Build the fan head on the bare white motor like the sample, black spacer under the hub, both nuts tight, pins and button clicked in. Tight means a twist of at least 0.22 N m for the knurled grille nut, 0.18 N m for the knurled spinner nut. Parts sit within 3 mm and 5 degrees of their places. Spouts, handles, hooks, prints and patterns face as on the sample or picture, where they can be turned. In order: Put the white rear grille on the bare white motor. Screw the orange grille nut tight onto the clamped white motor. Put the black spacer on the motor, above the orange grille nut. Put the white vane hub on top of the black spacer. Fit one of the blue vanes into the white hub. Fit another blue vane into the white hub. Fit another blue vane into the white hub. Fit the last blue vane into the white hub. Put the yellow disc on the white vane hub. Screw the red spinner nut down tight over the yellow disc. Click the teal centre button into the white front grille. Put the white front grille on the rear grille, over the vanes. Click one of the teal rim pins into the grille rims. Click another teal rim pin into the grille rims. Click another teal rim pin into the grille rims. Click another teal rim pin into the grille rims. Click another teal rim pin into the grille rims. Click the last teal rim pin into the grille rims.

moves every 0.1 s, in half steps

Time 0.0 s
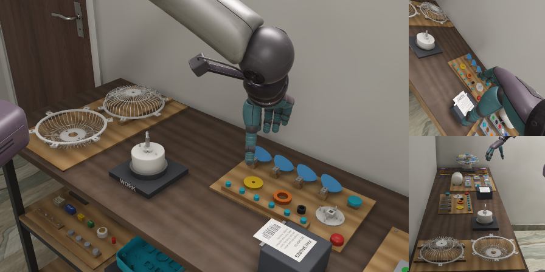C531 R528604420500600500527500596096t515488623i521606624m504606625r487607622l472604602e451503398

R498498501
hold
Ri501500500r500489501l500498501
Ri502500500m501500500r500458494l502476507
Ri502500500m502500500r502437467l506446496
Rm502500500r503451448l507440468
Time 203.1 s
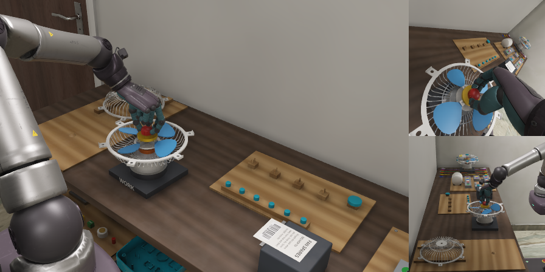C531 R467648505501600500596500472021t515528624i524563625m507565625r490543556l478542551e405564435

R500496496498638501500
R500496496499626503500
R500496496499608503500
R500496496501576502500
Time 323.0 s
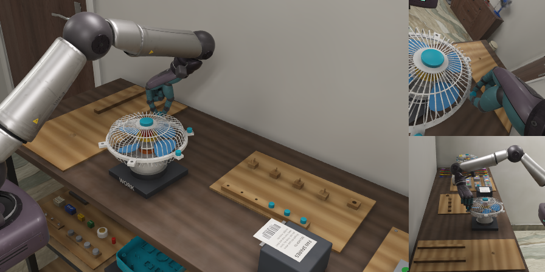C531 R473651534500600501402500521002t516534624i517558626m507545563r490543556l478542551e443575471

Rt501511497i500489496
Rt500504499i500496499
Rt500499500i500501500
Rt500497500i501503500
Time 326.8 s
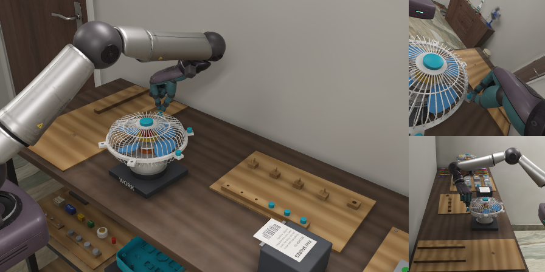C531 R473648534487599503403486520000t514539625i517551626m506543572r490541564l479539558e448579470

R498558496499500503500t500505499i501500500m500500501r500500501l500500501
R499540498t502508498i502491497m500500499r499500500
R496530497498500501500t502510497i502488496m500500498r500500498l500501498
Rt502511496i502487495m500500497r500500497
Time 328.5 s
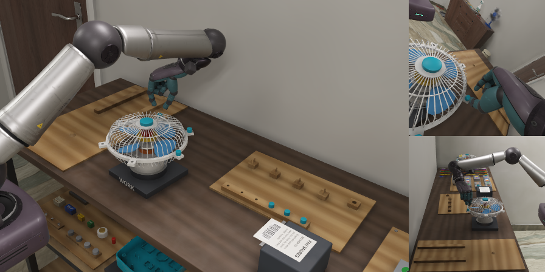C531 R473645534486599503403486520008t515530624i515564625m506543574r490540566l479539559e448579470

R500484496500506500500
R505466493500516500500
R518450479499530498500
R534442463499542498500
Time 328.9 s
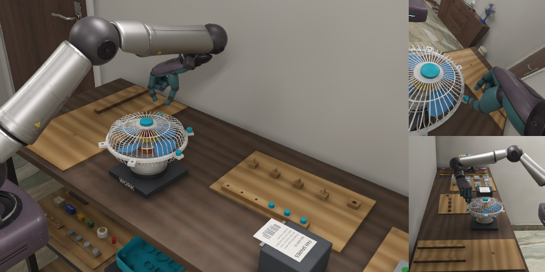C531 R475639533487599504406486531011t515528624i515565625m506543574r490540566l479539560e447576467

R558450443500556496500
R578468425498568496500e488450436
R590488414498576496500e485454435
R592504410498582496500e485460440
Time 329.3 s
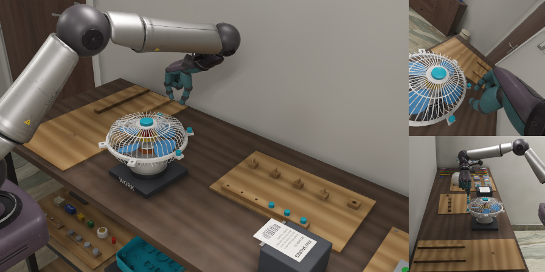C531 R488634521491599507424489564011t515528624i515565625m506543574r490540566l479539560e445567457

R590516411498584496500e483464445
R588524415496584497500
R584528417496584497500
R582532421496584497500
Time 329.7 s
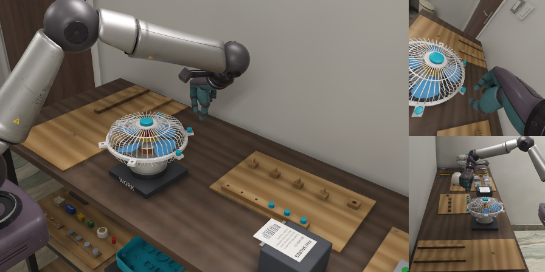C531 R503638508496600508463491592011t515528624i515565625m506543574r490540566l479539560e442562448

R581534423496584497500
R579538424495584498500
R578540425495584498500
R578544425495584498500
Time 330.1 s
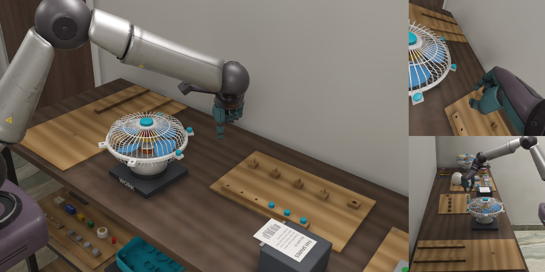C531 R517645495500600506511494599011t515528624i515565625m506543574r490540566l479539560e440559444

R578546425495584498500
R579548424496586500500
R580552426496584500500e511514524
R582558425496584502500
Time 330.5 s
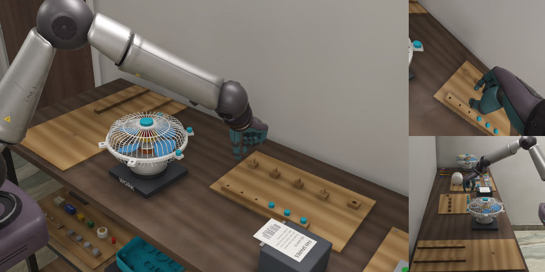C531 R529652484501600504552496586011t515528624i515565625m506543574r490540566l479539560e441560445

R582562425495582503500
R580564426496578502500
R572562435496566502500
R560558447497554499500
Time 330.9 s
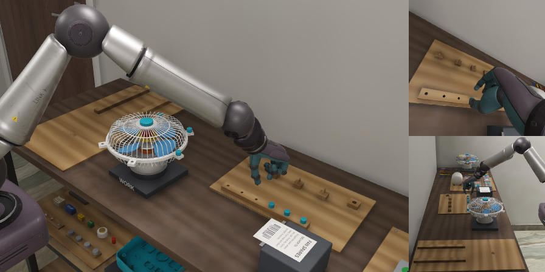C531 R544664471500600501586499551011t515528624i515565625m506543574r490540566l479539560e446566451

R541550463498540501500
R528542476498530501500
R514528488
R506514494499508498500
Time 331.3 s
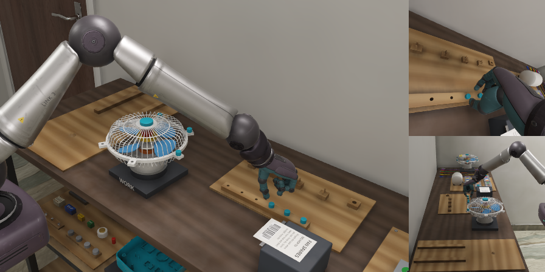C531 R549671467500600500593500536011t515528624i515565625m506543574r490540566l479539560e450572456

hold
R497498499
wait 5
R497498499
hold
hold
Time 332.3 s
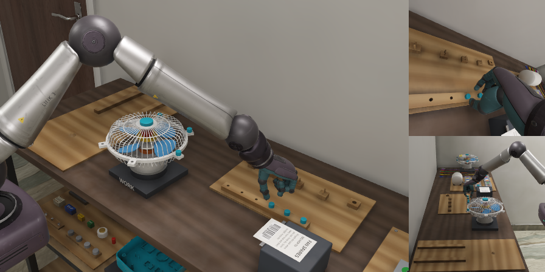C531 R549671467500600500593500536011t515528624i515565625m506543574r490540566l479539560e450572456

R496512500
R494524501498500501500
R494532501
R496532500
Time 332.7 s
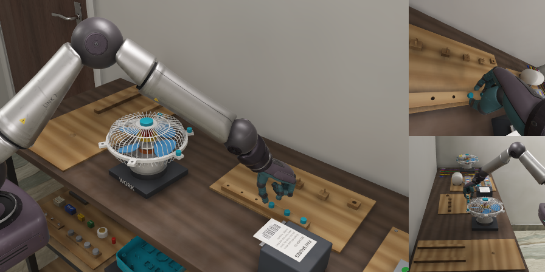C531 R549675467500600499593500536011t515528624i515565625m506543574r490540566l479539560e451573456

R497526499
R497520499
R498510501
hold
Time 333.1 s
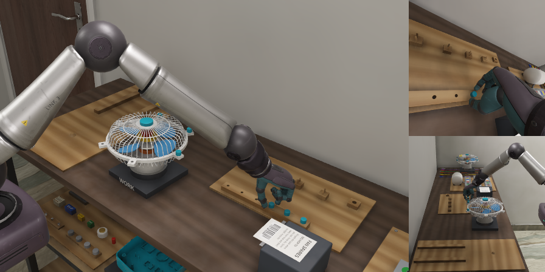C531 R549678467500600499593500536011t515528624i515565625m506543574r490540566l479539560e453574456

hold
hold
R499500498
R500500496502502499500
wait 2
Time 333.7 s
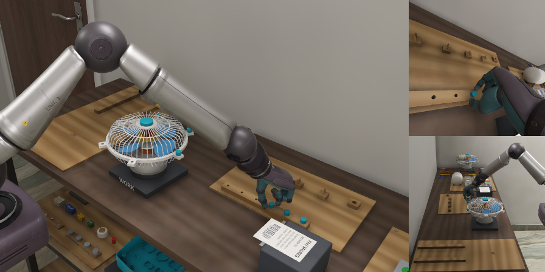C531 R549678467500600500594500535011t515528624i515565625m506543574r490540566l479539560e453575455

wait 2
Rt500505500i500495500
hold
Rt500505500i500494500
Rt500504500i501494500
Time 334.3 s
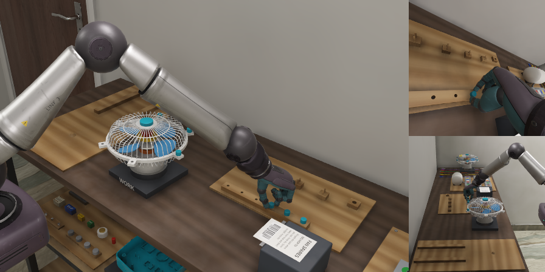C531 R549678467500600500594500535005t515533624i515561626m506543574r490540566l479539560e453574455

Rt500504500
Rt500502499i501496498
Rt500508497i501491496m500500498r500500498l500500498
Rt501513496i502486495m500500497r500500497
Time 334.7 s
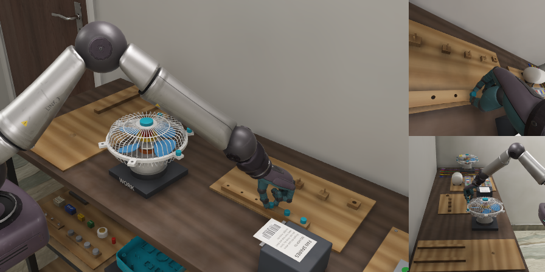C531 R549678467500600500594500535003t515533625i516559626m506543574r490540566l479539560e453574455

Ri502489496m500500497r500500497l501500497
Rt501507498i501493498m500500497r500500497
Rt501505498i501495498m500500497r500500497l501500498
Rm500500497r500500497l500500498
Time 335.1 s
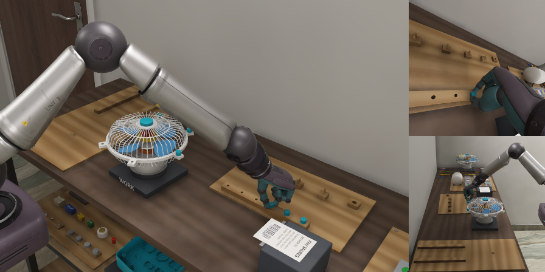C531 R549678467500600500594500535002t515534624i516558625m506544569r490540562l479539556e453574455

Rm500500497r500500497l500500498
Rm500500497l500501498
R497496499
R497482499r499501499l500501499
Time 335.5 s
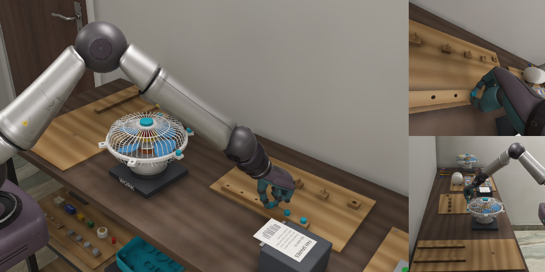C531 R549678467500600500594500535003t515534624i516559625m506544566r491540559l479540554e453574455

R494464501
R480444504500506500500e463474525
R460430511500514500500t502506499r500501499e440462540
R433424519500524500500e412452556
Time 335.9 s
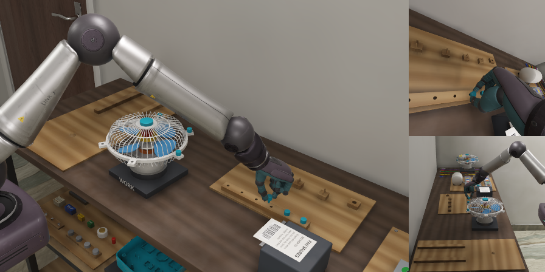C531 R547671467500600500595500532003t515533624i516559625m507544566r490541559l478541553e448571458

R412420523500534500500
R395420526500540500500t501507498
R387420528500544500500t501508497i501492498m500501499r500501499l500501499
R384426530500546500500t501510497i501491498m500501498
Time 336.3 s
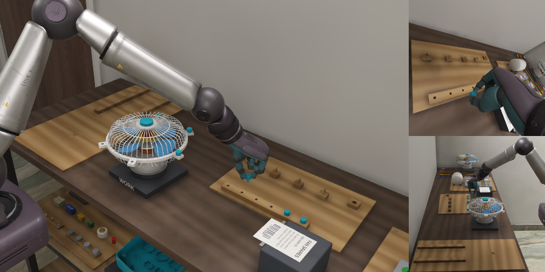C531 R533660471500600500599500515002t516534624i516559625m507544566r490542558l478541553e427562469

R384430530500548500500t501511497i502489497m500501498r500501498l500501499
R387434531498550501500t501512497i502488496l500500499e348524593
R388434530498550501500t501513496i502486495m500500499e350538588
R390436529498550501500e356552579
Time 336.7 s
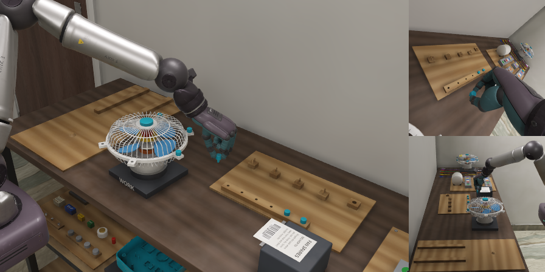C531 R514649476500600500599500488002t516535624i516559626m507545564r490543556l478542551e402564483

R390440529500548500500e363558566
R390444529500548500500
R390448529498548501500
R389450527498550501500
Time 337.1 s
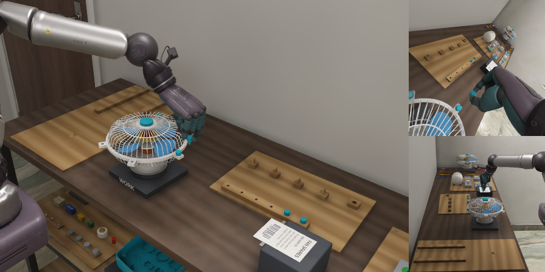C531 R494638481501600501591500458002t516535624i516558626m507545563r490543556l478542551e380573492

R387454528498550501500
R386458529498550501500
R384462530498548501500
R380468532499548503500
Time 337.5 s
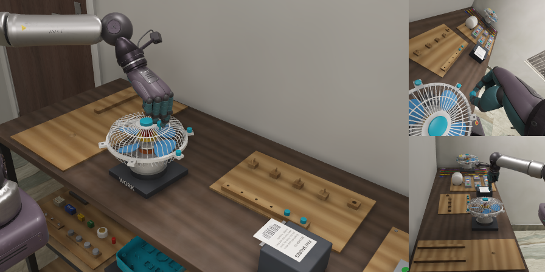C531 R475631486501600500575499434002t516535624i516558626m507545563r490543556l478542551e363583495

R376474532499548503500e427560504
R371488535499548503500
R368504534498548501500
R379534533498546501500
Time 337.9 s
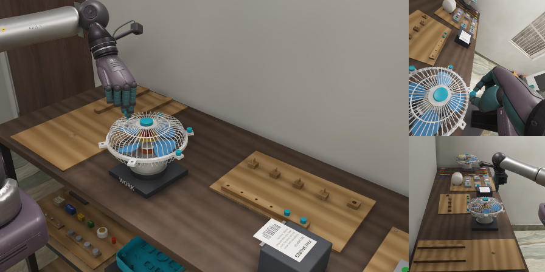C531 R457628491501600500557500418002t516535624i516558626m507545563r490543556l478542551e351593495

R396558527499542503500
R427576517499534503500
R456580508499528503500
R479572503501518502500
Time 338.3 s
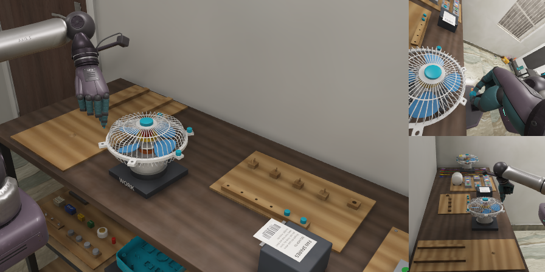C531 R440639495501600499536499407002t516535624i516558626m507545563r490543556l478542551e344603495

R493556499501512502500t500511497i502488496
R499534498t500506498i501493498
Rt500505498i501494498
R501504497500500500500m500500501r500500501l501500501
